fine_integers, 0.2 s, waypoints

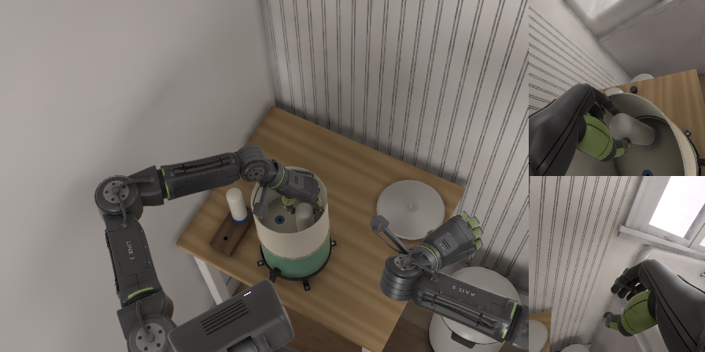R 460 -233 496, 53 -3 -85, 64 -64 42, 31, tips 15 24 125, 21 70 125, 4 70 125, -13 70 122, -27 72 109. L 497 103 311, 0 1 -100, -32 95 1, 23, tips 15 -21 124, 16 -73 125, 6 -45 63, -10 -42 56, -22 -42 51. Base. Camera -187 -221 1771, 44 26 -86, 36 -93 -10
45984,-23290,49603,25399,11718,7070,3111,1504,2375,12461,2100,7001,12503,420,6972,12539,-1261,7046,12156,-2745,7222,10903,49698,10269,31138,-5174,30985,223,2299,1499,-2105,12446,1581,-7338,12541,627,-4470,6269,-998,-4233,5598,-2201,-4208,5064,0,0,0

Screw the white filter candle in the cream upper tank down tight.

45976,-23300,49551,25406,11719,7057,3149,1500,2299,12459,2074,7045,12508,484,6912,12464,-1254,7034,12154,-2730,7253,10910,49602,10316,31034,1111,31456,275,742,1655,-4469,11855,1838,-4985,11939,628,-4473,6260,-1007,-4262,5565,-2165,-4210,5053,-4,0,1
